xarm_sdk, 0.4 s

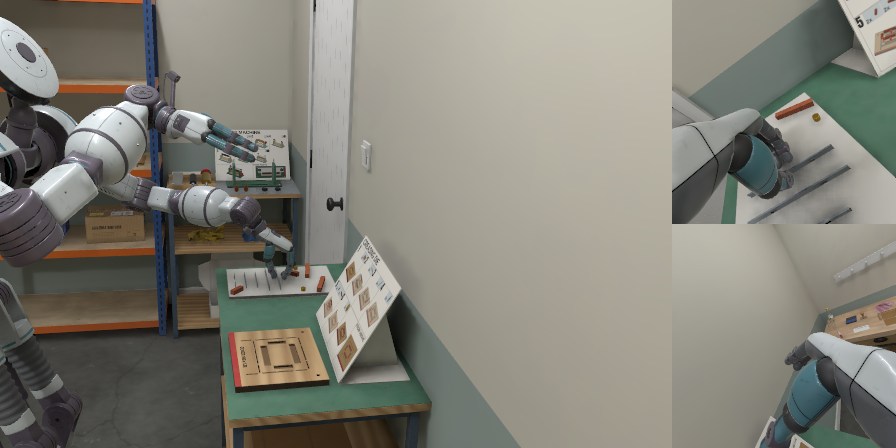R 702 -213 1435, 83 35 -43, 39 -92 2, 119, tips 21 -14 152, 30 130 154, 6 130 155. L 721 439 859, 0 0 -100, -98 -21 0, 13, tips 21 -41 153, 33 -75 155, 9 -74 154. Base. Camera 956 -1736 1729, -2 95 -30, 100 3 3
right.set_servo_cartesian([701.5, -212.5, 1435.3, 176.8, -64.3, 26.1])
right.set_gripper_position(850)
right.move_thumb(21.3, -13.6, 151.9)
right.move_index(29.9, 129.6, 153.6)
right.move_middle(5.8, 130.2, 154.5)
left.set_servo_cartesian([720.6, 438.7, 859.3, 180.0, -0.2, -77.8])
left.set_gripper_position(92)
left.move_thumb(21.5, -41.2, 153.1)
left.move_index(33.5, -74.7, 154.7)
left.move_middle(9.0, -74.2, 154.1)
base.move(0.0, 0.0, 0.0)

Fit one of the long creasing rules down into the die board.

right.set_servo_cartesian([701.5, -212.6, 1435.3, 176.8, -64.3, 26.1])
right.move_thumb(21.2, -13.5, 151.9)
left.set_servo_cartesian([720.7, 438.1, 855.2, 180.3, 0.1, -77.8])
left.set_gripper_position(95)
left.move_thumb(21.6, -40.7, 153.2)
left.move_index(33.5, -74.9, 154.9)
left.move_middle(9.0, -74.4, 154.2)
